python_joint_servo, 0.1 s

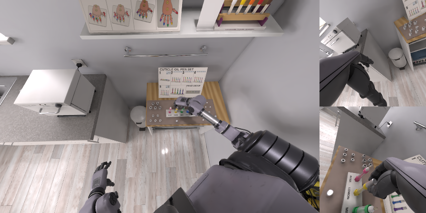R joints -19 30 105 41 -47 -22, 383 -377 140, 4 0 -100, 92 40 4, 7, tips 14 37 123, 22 62 125, 5 56 124, -12 43 56, -28 40 51. L joints -31 7 135 12 -68 -11, 301 259 229, 0 0 -100, -97 26 0, 96, tips 15 12 123, 26 -105 124, 5 -106 125, -16 -106 122, -40 -102 103. Torso joints 651. Base. Camera 206 -37 961, 31 -25 -92, -63 -78 0
right.servo_j([-0.325, 0.524, 1.828, 0.722, -0.814, -0.384])
right.gripper.move(0.007)
right.move_thumb(0.014, 0.037, 0.123)
right.move_index(0.022, 0.062, 0.125)
right.move_middle(0.005, 0.056, 0.124)
right.move_ring(-0.012, 0.043, 0.056)
right.move_little(-0.028, 0.040, 0.051)
left.servo_j([-0.540, 0.114, 2.363, 0.216, -1.184, -0.184])
left.gripper.move(0.096)
left.move_thumb(0.015, 0.012, 0.123)
left.move_index(0.026, -0.105, 0.124)
left.move_middle(0.005, -0.106, 0.125)
left.move_ring(-0.016, -0.106, 0.122)
left.move_little(-0.040, -0.102, 0.103)
torso.move(0.651)
base.move(0.000, 0.000, 0.000)

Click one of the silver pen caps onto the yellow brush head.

right.servo_j([-0.326, 0.514, 1.814, 0.722, -0.811, -0.396])
right.gripper.move(0.000)
right.move_thumb(0.017, 0.058, 0.115)
right.move_index(0.021, 0.046, 0.119)
right.move_middle(0.005, 0.048, 0.120)
right.move_little(-0.027, 0.039, 0.052)
left.servo_j([-0.543, 0.120, 2.366, 0.217, -1.184, -0.179])
